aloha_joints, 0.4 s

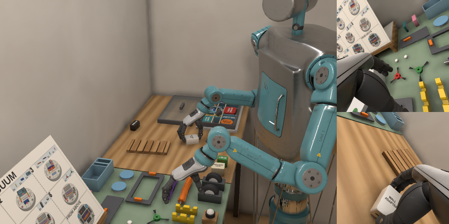R joints -16 12 6 125 11 -67 3, 357 -288 803, 0 0 -100, 100 -2 0, 56, tips 15 10 124, 24 82 125, 6 81 126. L joints 27 25 -20 107 17 -84 25, 524 239 907, 0 0 -100, -100 0 0, 96, tips 15 12 123, 21 -106 124, 4 -106 125. Torso joints 345. Base. Camera 758 1203 1668, -18 -89 -43, -98 21 -3
[0.476, 0.439, -0.341, 1.870, 0.304, -1.459, 0.430, 1.00, 0.015, 0.012, 0.123, 0.021, -0.106, 0.124, 0.004, -0.106, 0.125, -0.272, 0.206, 0.100, 2.175, 0.198, -1.168, 0.061, 0.59, 0.015, 0.010, 0.124, 0.024, 0.082, 0.125, 0.006, 0.081, 0.126, 0.345, 0.000, 0.000, 0.000]

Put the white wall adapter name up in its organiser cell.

[0.475, 0.438, -0.341, 1.870, 0.304, -1.459, 0.430, 1.00, 0.015, 0.012, 0.123, 0.021, -0.106, 0.124, 0.004, -0.106, 0.125, -0.258, 0.225, 0.118, 2.265, 0.219, -1.271, 0.077, 0.41, 0.015, 0.022, 0.123, 0.023, 0.076, 0.125, 0.006, 0.074, 0.124, 0.345, 0.000, 0.000, 0.000]
